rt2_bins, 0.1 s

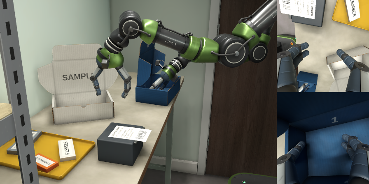R 640 87 837, 60 1 -80, -18 -97 -15, 98, tips 0 -57 146, 12 58 147, -12 57 147. L 699 475 960, -2 1 -100, 100 7 -2, 74, tips 0 46 145, 12 -45 146, -12 -45 147. Base. Camera 370 1319 1279, 25 -91 -33, -96 -27 0

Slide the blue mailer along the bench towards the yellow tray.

0 128 141 128 128 128 128 53 128 128 128 128 128 128 128 128 128 129 129 127 128 128 130 106 128 128 128 128 128 128 128 128 128 128 128 128
